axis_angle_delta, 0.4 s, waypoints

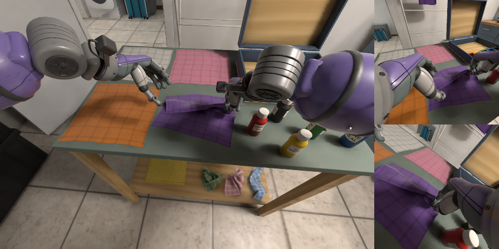R 532 -91 44, 0 5 -100, 100 2 0, 0, tips 13 44 123, 22 52 126, 4 56 125, -12 51 122. L 514 103 114, -4 -55 -84, -99 10 -1, 60, tips 15 -10 125, 21 -89 126, 4 -81 126, -12 -81 122. Base. Head 5 52. Camera 190 7 393, 61 5 -79, 9 -100 0

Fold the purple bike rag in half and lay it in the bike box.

right position: 0.0 0.0 0.1; rotation: 0.84 -0.31 0.45 0.6; thumb: 0.2 0.2 -0.1; index: -0.1 -0.3 -0.1; middle: 0.0 0.0 0.0; ring: 0.0 0.0 0.0
left position: -0.4 0.0 -1.6; rotation: 0.99 -0.13 -0.10 8.5; gripper: 3.0; thumb: 0.0 -1.5 0.0; index: 0.0 1.8 0.0; middle: 0.0 1.6 0.0; ring: 0.0 1.6 0.0
base: 0.0 0.1 0.0
head: 0.1 0.0
